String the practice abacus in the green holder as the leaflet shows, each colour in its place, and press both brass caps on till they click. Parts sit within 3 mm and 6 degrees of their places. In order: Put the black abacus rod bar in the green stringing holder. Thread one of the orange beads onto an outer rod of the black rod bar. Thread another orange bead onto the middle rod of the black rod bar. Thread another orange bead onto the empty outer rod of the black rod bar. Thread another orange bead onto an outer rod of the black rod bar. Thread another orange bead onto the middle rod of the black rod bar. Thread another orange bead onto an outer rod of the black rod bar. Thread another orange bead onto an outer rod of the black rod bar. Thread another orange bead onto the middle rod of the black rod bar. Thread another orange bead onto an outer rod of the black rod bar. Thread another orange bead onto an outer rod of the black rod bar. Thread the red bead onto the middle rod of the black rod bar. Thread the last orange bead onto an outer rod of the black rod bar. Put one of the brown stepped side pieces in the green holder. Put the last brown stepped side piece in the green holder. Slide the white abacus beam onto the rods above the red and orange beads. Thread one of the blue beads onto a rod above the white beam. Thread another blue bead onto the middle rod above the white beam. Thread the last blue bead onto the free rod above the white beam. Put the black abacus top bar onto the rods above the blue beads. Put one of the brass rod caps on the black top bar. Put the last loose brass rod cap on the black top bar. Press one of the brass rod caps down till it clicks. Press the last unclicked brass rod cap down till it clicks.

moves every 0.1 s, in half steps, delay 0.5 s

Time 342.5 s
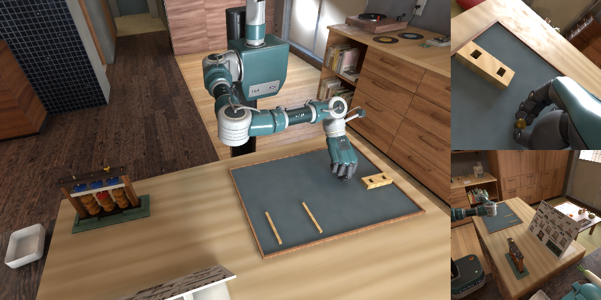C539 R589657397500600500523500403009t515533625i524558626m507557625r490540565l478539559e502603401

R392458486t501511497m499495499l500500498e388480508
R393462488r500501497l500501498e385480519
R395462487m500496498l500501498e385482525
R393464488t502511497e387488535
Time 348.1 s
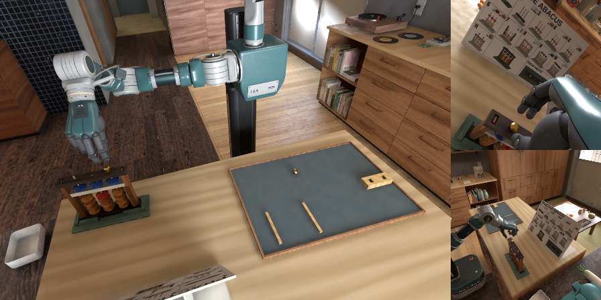C539 R418604377499600500521500402029t515525624i524568625m506569625r490540565l478539558e404595470

R612512531
R614516531
R612520531
R613522533
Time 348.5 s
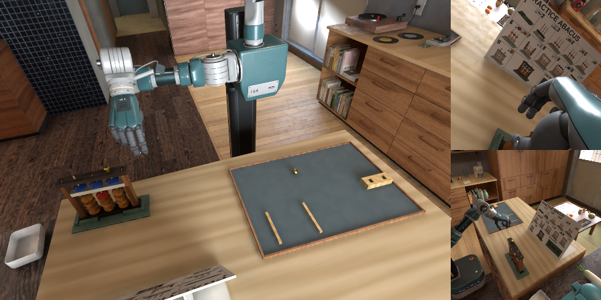C539 R441605384499600500521500402030t515524624i524569625m506569625r490540566l478539559e403595472

R611526534
R608534532
R601542528e528494434
R588548526e528492443
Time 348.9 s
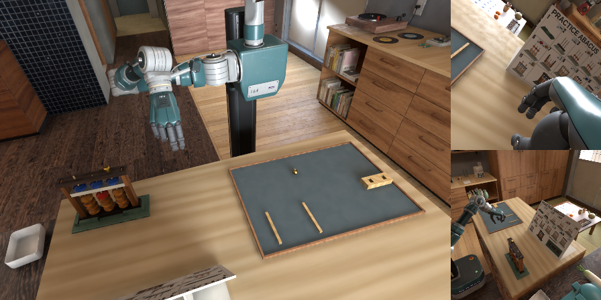C539 R464608390500600500522500402030t515524624i524569625m506569625r490540566l478539559e404594467

R559548519e518496466
R532542512e507502488
R512524505
hold
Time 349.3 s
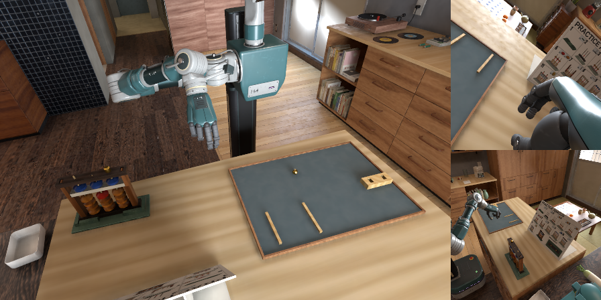C539 R489615397500600500522500402030t515524624i524569625m506569625r490540566l478539559e410592450

hold
hold
R516490504
R533486506
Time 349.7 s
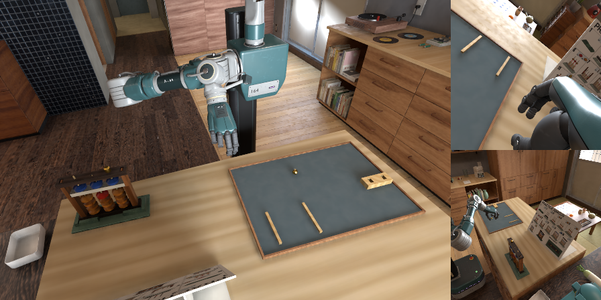C539 R497623399500600500522500402030t515524624i524569625m506569625r490540566l478539559e413592445

R562494508
R586510510
R601524514502498501500e577490404
R606530515e591490407
R606534515500500500500
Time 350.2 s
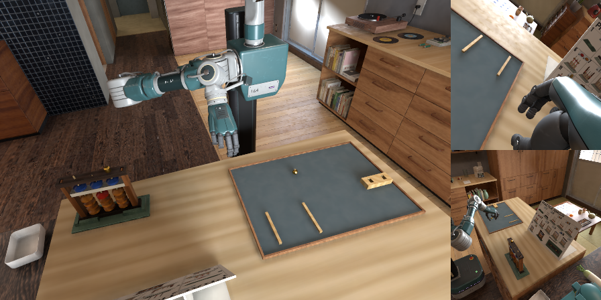C539 R498623400500600500522500402030t515524624i524569625m506569625r490540566l478539559e413592443

R604540515
R601544514
R599548512
R592550512e598520456
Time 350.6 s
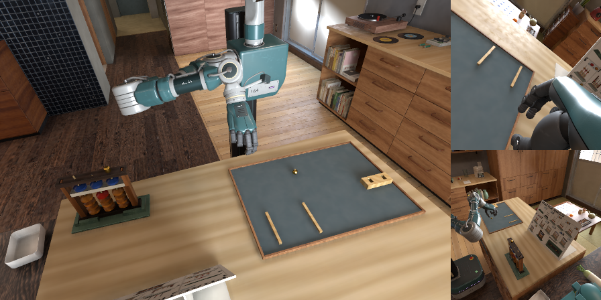C539 R514625401500600500522500403030t515524624i524569625m506569625r490540566l478539559e426590426

R582550511500500500500
R558544509
R535534507
R514518505
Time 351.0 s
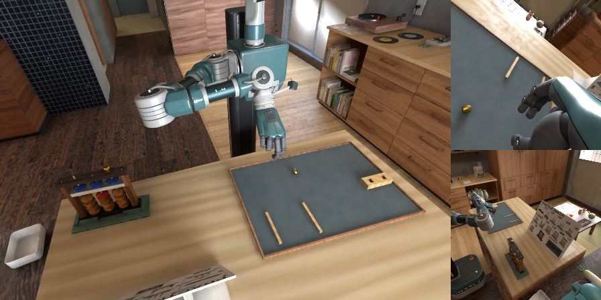C539 R535633403500600500522500403030t515524624i524569625m506569625r490540566l478539559e449591409

R505506503
hold
hold
R501496502501494498500
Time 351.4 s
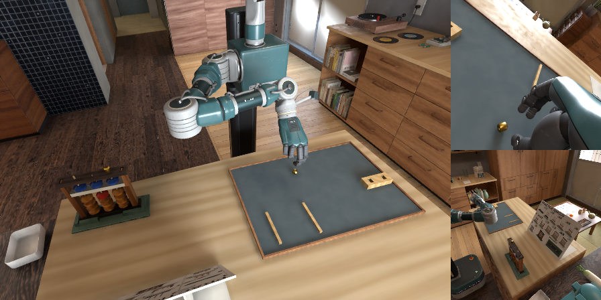C539 R552643405499600500522500403030t515524624i524569625m506569625r490540566l478539559e467595402

R500492500500488494500
R495488497502482491500
R495486495503476489500
R494484493505470486500
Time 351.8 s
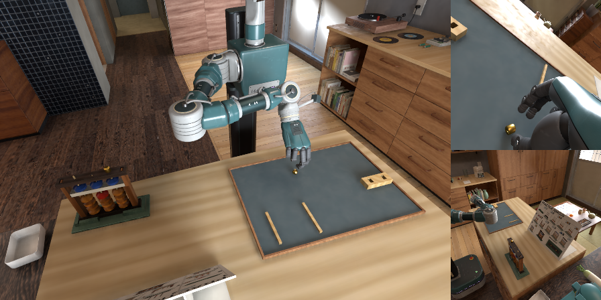C539 R553645405500600500522500403030t515524624i524569625m506569625r490540566l478539559e469597402

R494484493506468484500
R492488492508468483500
R492494492508468485500
R494506493508466485500e448506531
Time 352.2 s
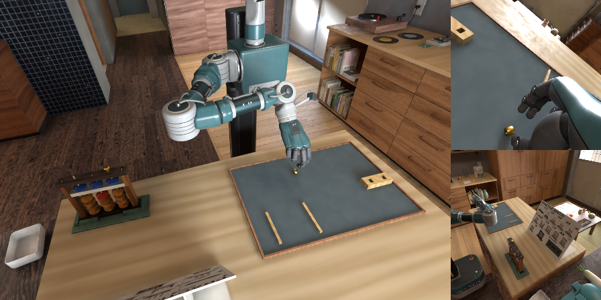C539 R553644405504600502532500405030t515524624i524569625m506569625r490540566l478539559e465597403

R499512498508466485500
R502516499509468487500
R502518501511470489500
R502518501511470489500
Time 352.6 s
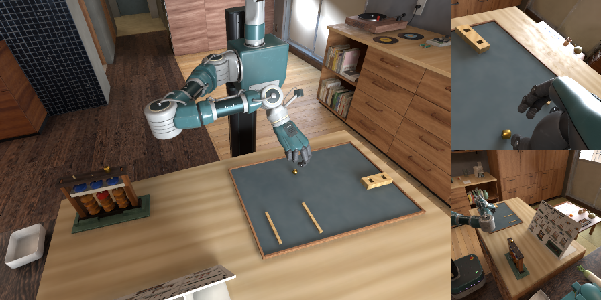C539 R552641403514599509552501415030t515524624i524569625m506569625r490540566l478539559e451598408

R502514501509472489500
R502510501506478492500
R502506501505486495500
hold
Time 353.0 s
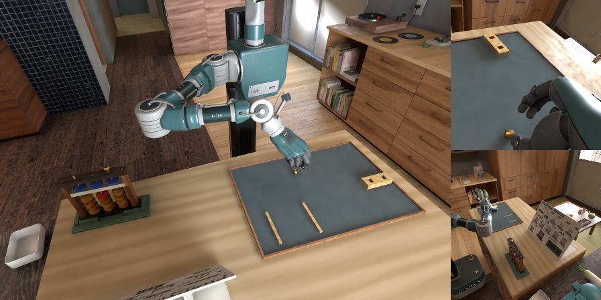C539 R551644403519596520571500430030t515524624i524569625m506569625r490540566l478539559e442600413

R501502504502498499500
hold
hold
hold
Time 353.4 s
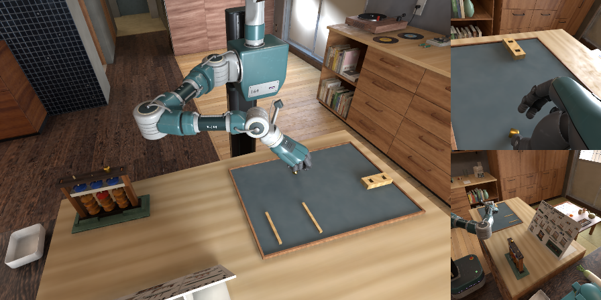C539 R552647403521593530583500444030t515524624i524569625m506569625r490540566l478539559e440603415

Rt500496501i499505501m500497498
Rt499486502i497517502m499483486
Rt500473501i495526501m499476469
Rt501470498i494527498m500479460
Rt501477497i494520496m501492468
Rm501499480
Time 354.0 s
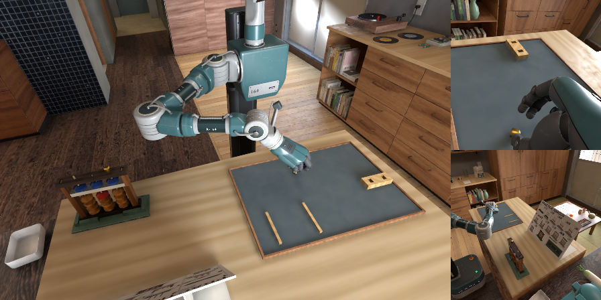C539 R552647404521593532584500445030t515524624i524569625m506569625r490540566l478539559e440603415

Rm501500491
hold
Rm500500498
hold
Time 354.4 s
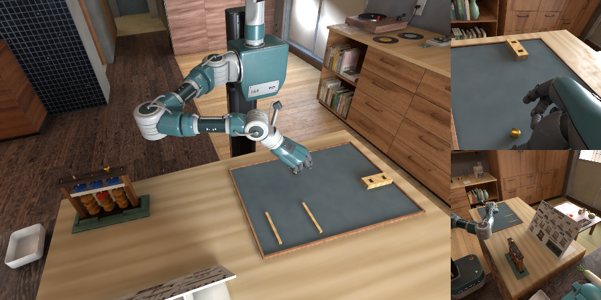C539 R552647404521593532584500445055t515500626i519595627m505545595r490540566l478539559e440603415

hold
hold
hold
Rt500506502i500494502
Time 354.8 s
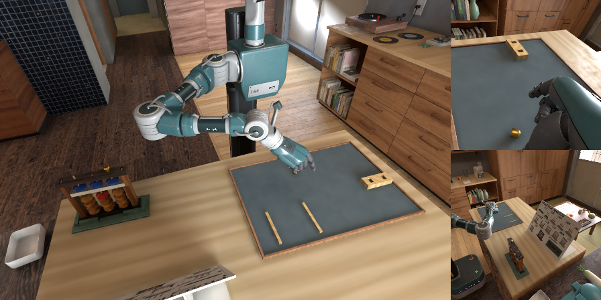C539 R552647404521593532584500445072t515488623i515605624m506544574r490540566l478539559e440603415

Rt500511501i500487502
Rt500515501i500483501
Rt500511500i500487500
Rt500510500i500490500
Rt500512500i500488500
Rt500512500i500488500
Rt500510500i500488500
Rt500509500i500495500
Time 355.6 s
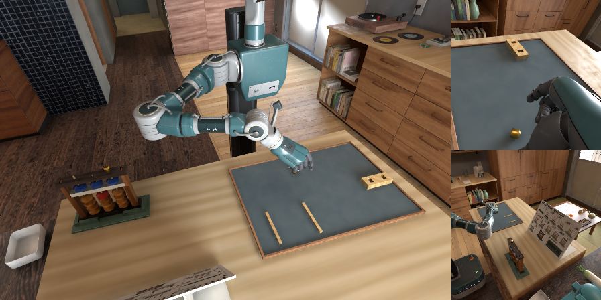C539 R552647404521593532584500445055t516499625i515593626m506544574r490540566l478539559e440603415

Rt500509500i500495500
Rt500504499i500492499r500500499l501500500
Rt500499500i500499500r500500499
Rt500501500i500499500r500501500
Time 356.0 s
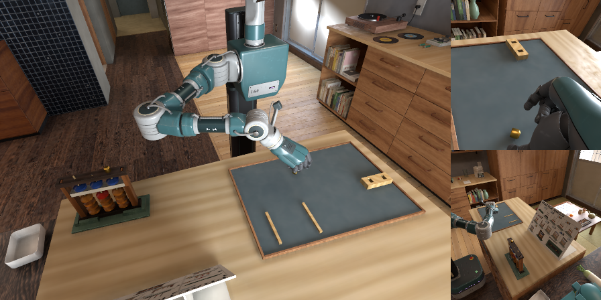C539 R552647404521593532584500445033t515512625i515578625m506544574r490540566l478539559e440603415

Rt501515497i502487497m500500498r500500499l500500499
Rt500501500i499500500m500500501r500500501l500500501
Rt499500500m500500501
Rr500500501l500500501
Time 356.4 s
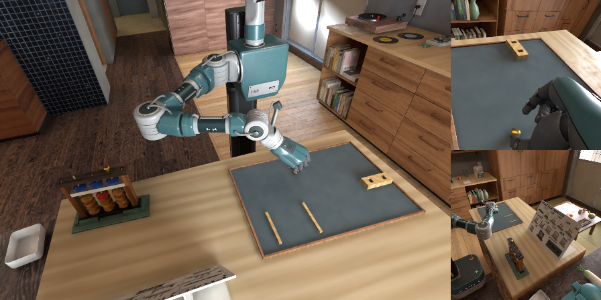C539 R552647404521593532584500445019t515522625i515570625m506544574r490540566l478539559e440603415

R501510504500498500500
R501522504498496501500i500501500
R502528506
R502528506500496500500
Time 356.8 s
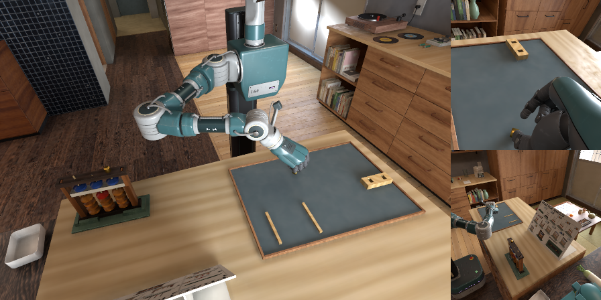C539 R552647404521593532584500445008t516530623i517562624m506544573r490540566l479539559e440603415

R501524504
R501522502
R501520502
R501518504
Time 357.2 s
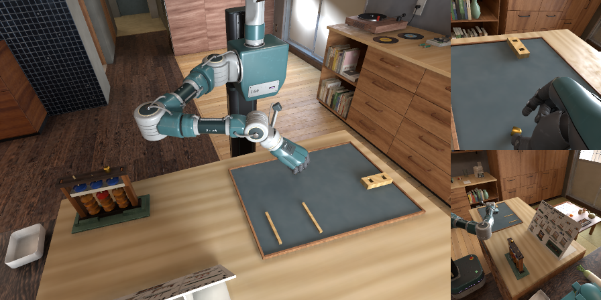C539 R552649404520593532584500446017t515525624i515569625m506544575r490540567l479539560e440604415

R501510504
R501504502
hold
hold
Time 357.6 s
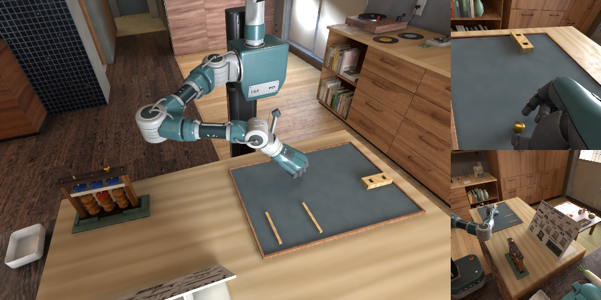C539 R552655404520593532585500448017t515525624i515569625m506544575r490540567l479539560e440607415

hold
hold
Rt500499500
hold
R501502502
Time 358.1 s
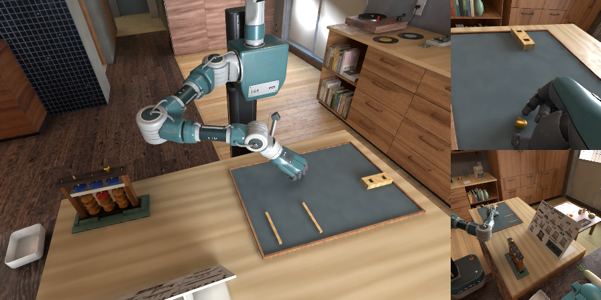C539 R552657404520593532585500448017t515524624i515569625m506544575r490540567l479539560e440608416

hold
Rt499499501
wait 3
R503502503
hold
Rt498499500
hold
hold
Rt499506500i500496500
hold
Rt500507499i500495500
Rt500508499i500495500
Rt500509499i500495500
Rt499506499i500495500
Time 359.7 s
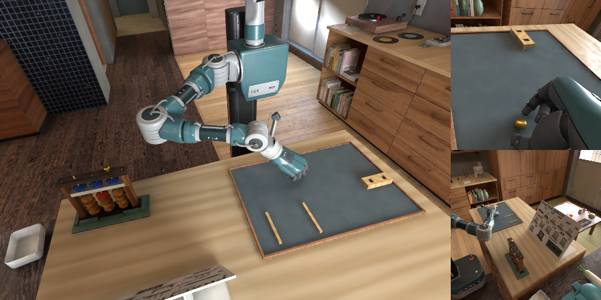C539 R552657404520593532585500448017t515524625i515569625m506544575r490540567l479539560e440608415

Rt499507499i500495500
Rt499506499i501495500
Ri500499500
Rt500505499i501496499m500500499r500500499
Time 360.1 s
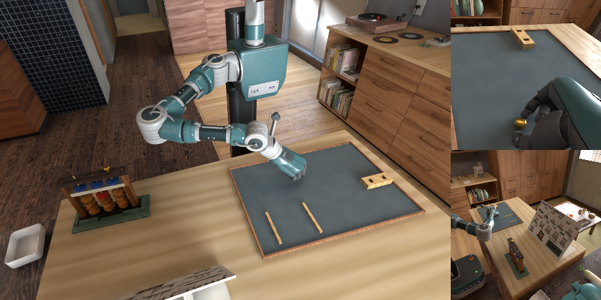C539 R551657404520593532585500448010t516528625i515563625m506544575r490540567l479539560e440608416

Rt500508497i501492497m500500497r500500497l500500498
Rl501500497
Rt500510497i501492497m500500497r500500497
Ri501493498m500500497r500500497l501501497
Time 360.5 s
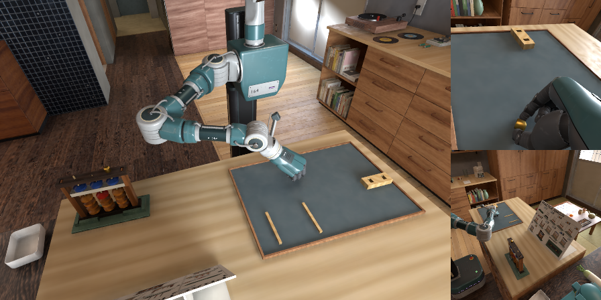C539 R552657404520593532585500448005t516532625i516559626m506544575r490540567l479539560e440608415

Rm500500497r500500497
Rm500500497r500500497l500500498
Rt500509498i501492498m500500497r500500497l500500498
hold
Rm500500497r500501498l500501498
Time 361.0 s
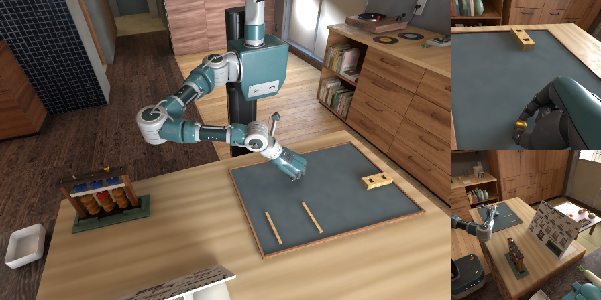C539 R552657404520593532585500448004t516532624i516558625m506544572r490540564l479539557e440608415

R501498504
R501490504
R501480504498500501500t500508498i501493498m500500499r499501499e498482499
R502478501497500503500t500506498i501495498r499501500e501480496
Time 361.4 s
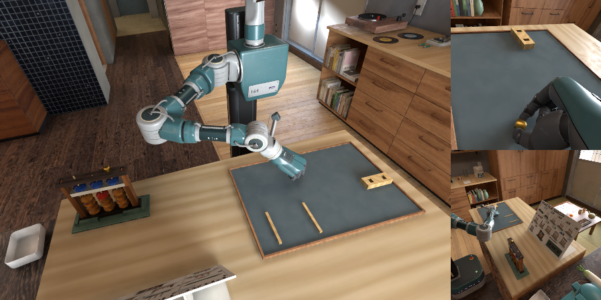C539 R552657404520593532585500448004t516532624i516558626m506544568r490540560l479540554e440608415

R503482503493500504500m500500501r500501501l500500501e503490497
R504492505489500507500t500506499m500500502r500500502l500500502e505496496
R504496505486500510500e511494493
R504498507481500514500
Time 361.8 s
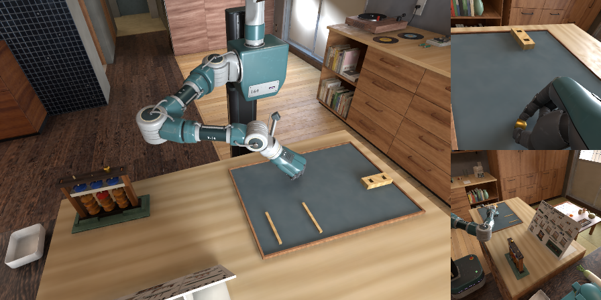C539 R552657404520593532585500448004t516533625i516558626m506544565r490541558l479541553e440608416

R505498509477500515500
R505500509472500518500
R505500509470500519500
R507500509468500519500
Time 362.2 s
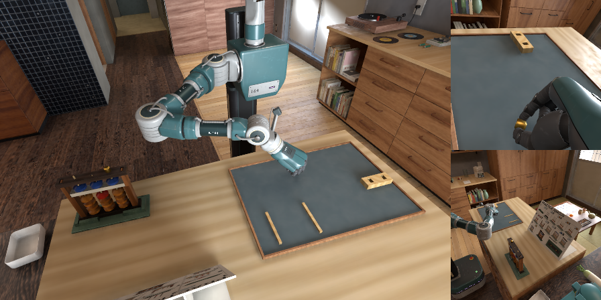C539 R552653404517594528585500448004t516533624i516559626m506544566r490542559l478541553e441605415

R505500509467500522500
R505500509467500522500e547484477
R505500509467500522500
R505502509467500522500
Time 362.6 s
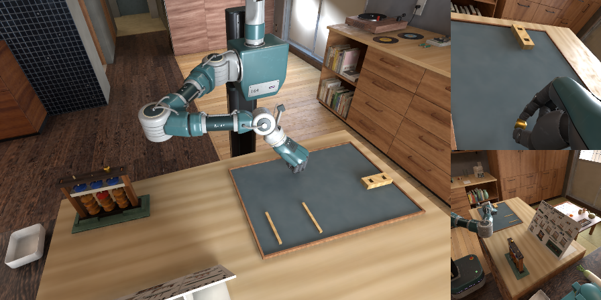C539 R552653405507599512585500448004t516533625i516559626m506544567r490541560l478541554e445603412

R507502509467500522500t501506498m500499501
R507502509467500522500
R505502509467500522500t501507498i501493498
R505504509468500521500t501505499i501494499
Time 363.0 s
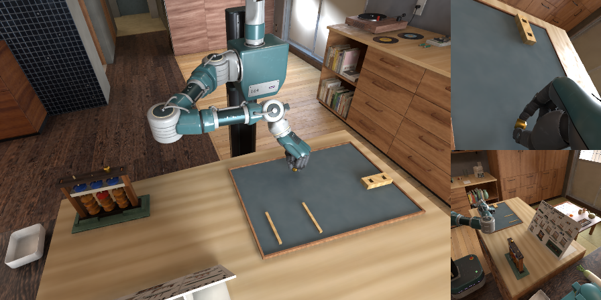C539 R552653405493599489585500448004t516533625i516559626m506544567r490541560l478541554e453601408

R504504507468500521500
R504504507470500519500
R504502507473500516500
R504502505477502515500e550494494
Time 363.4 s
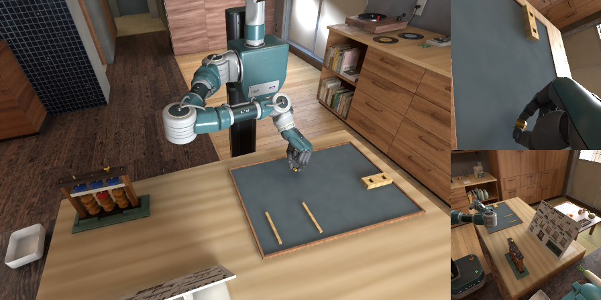C539 R552653405479592466585500448003t516533625i516559626m506544568r490541560l478541554e465600403

R503502503481502514500
R503502503484500511500
R501504504489500507500
R501506504495500504500
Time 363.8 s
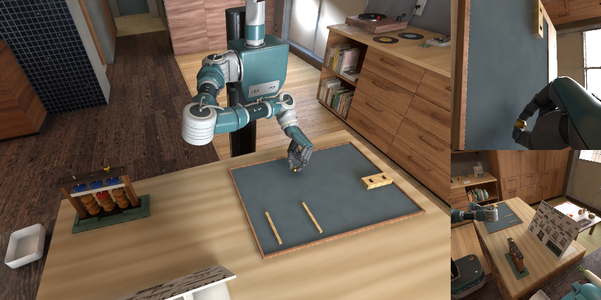C539 R552653405467578447585500448004t516532625i516558626m507543568r490541560l478541554e478600400

R501510504
R501512502
R501512502
R502514501
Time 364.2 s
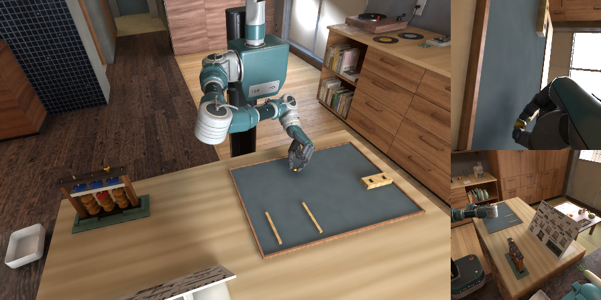C539 R553653406461567437585500447004t516532625i516558626m507543568r490541560l478541554e488599400

R503512503498500501500
hold
hold
Ri500495499
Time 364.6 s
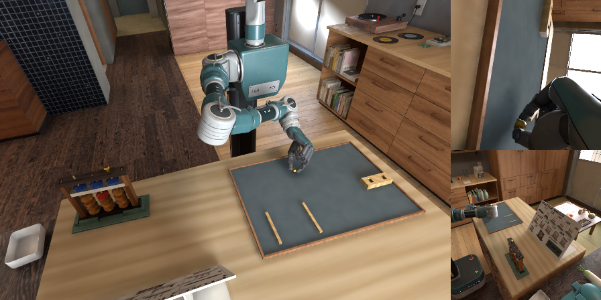C539 R553655406460565435585500447004t516532625i516558626m507543568r490541560l478541554e489600400

Rt501502499i500498499
Rt500499500i500501500
hold
Rt500498500i500502500
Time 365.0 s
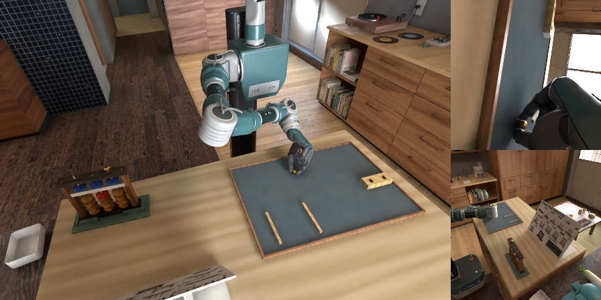C539 R553657406460564434585500447004t515532625i516558626m507543568r490541560l478541554e490601400

Rt501497500i500503500
Rt501495500i500506500
Rt500490500i499513500m500500502r500500502l500499502
Rt500490499i499514499m500500505r500500503l501498503
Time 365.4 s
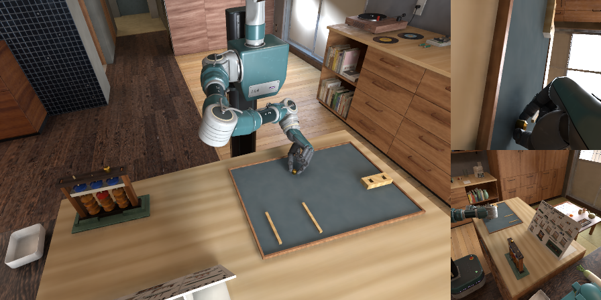C539 R553657406460564434585500447004t515532625i516559626m507543568r490541560l478541554e490602400

Rt500491499i499512499r500501503l501499504
Rt501495499i500507499m500500503r500500502l501499503
Rt501500500i500501500m500500502r500499504l500500502
Rt501513499i501491499m500500501r500499502
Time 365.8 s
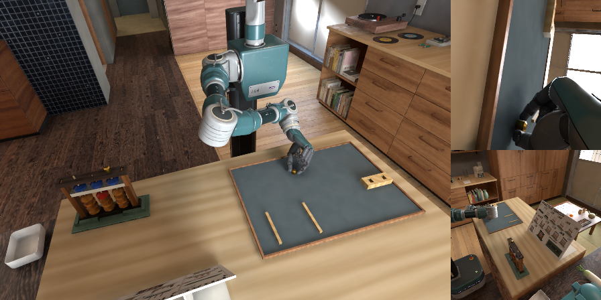C539 R553657406460564434585500447007t515529625i516560625m507544568r490541560l478541554e490602400

R501500502t503527494i503476495m500500498r500499499l500501498
Rt504538487i505466488m500500497r500500497
Rt504528489i504474490m500500497r500500497l501501497
R501486502t501507498i501492498m500500497r500500497l501501498
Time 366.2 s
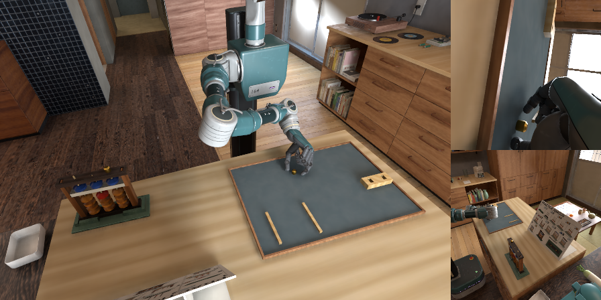C539 R553657406460564435585500447024t514520624i515574625m507543573r490542563l479539558e490602400

R501472502t498480506i497516505m500500502r500500502l500500502
R501468502504504499500m500500504r500499503l500500502
R502472501507508496500r500500504
R502478499512514491500t500493501r500500502l500500501e487494499
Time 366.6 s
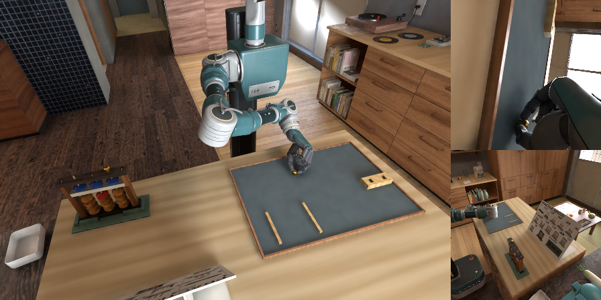C539 R553657406460564435585500447000t517543619i517554620m507543572r490540564l478540557e490602400

R501482498517520487500e488498501
R501486498520524484500
R501486498522524482500l500499501e484498502
R499484498521524480500e482482497
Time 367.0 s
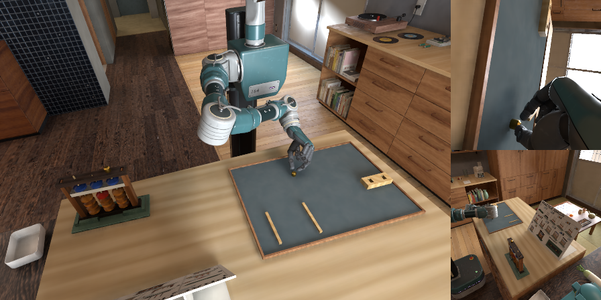C539 R553653406459565436585500447007t515531623i516564624m507543572r490540564l479540558e489600400

R499482498519526480500e481470499
R499484498519526478500e481474499
R499486496517526479500e477488500
R499484496516526477500e471500502
